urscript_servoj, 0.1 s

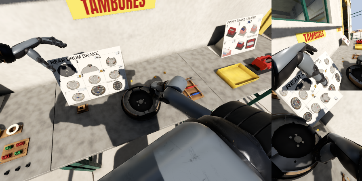R joints -31 42 -3 129 24 -54 19, 401 -352 77, 0 0 -100, 100 5 0, 6, tips 17 36 123, 25 60 124, 6 58 124, -14 43 57. L joints 53 48 -33 90 110 -53 -13, 639 36 369, -12 -62 -78, -60 67 -44, 96, tips 17 13 122, 29 -106 123, 6 -107 125, -18 -107 121. Torso joints 776. Camera 113 -38 682, 51 -31 -81, -52 -85 0
servoj([-0.5391, 0.7251, -0.0539, 2.2578, 0.4199, -0.9449, 0.3305]) # right
rq_move(239) # right
set_thumb([0.017, 0.036, 0.123]) # right
set_index([0.025, 0.060, 0.124]) # right
set_middle([0.006, 0.058, 0.124]) # right
set_ring([-0.014, 0.043, 0.057]) # right
servoj([0.9249, 0.8455, -0.5795, 1.5767, 1.9281, -0.9205, -0.2225]) # left
rq_move(0) # left
set_thumb([0.017, 0.013, 0.122]) # left
set_index([0.029, -0.106, 0.123]) # left
set_middle([0.006, -0.107, 0.125]) # left
set_ring([-0.018, -0.107, 0.121]) # left
set_torso([0.776])

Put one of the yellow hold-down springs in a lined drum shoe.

rq_move(255) # right
set_thumb([0.017, 0.037, 0.123]) # right
set_ring([-0.013, 0.042, 0.056]) # right
set_index([0.029, -0.106, 0.124]) # left
